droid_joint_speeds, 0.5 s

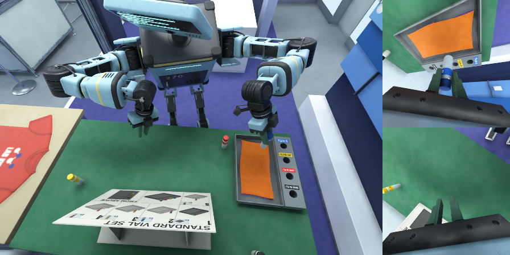R joints 147 41 -102 122 94 -99 48, 453 -218 130, 16 -30 -94, -46 82 -34, 18. L joints 144 40 -99 99 -101 97 -82, 593 265 181, 36 31 -88, -67 74 -1, 24. Torso joints 331. Base. Camera 880 -40 760, -55 4 -83, 14 99 -4

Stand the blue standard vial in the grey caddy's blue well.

[0.00, 0.00, 0.00, 0.00, 0.00, 0.00, 0.00, 0.84, -0.10, 0.70, -0.02, 0.30, -0.14, -0.46, -0.96, 0.85, 0.000, 0.000, 0.000, 0.000]
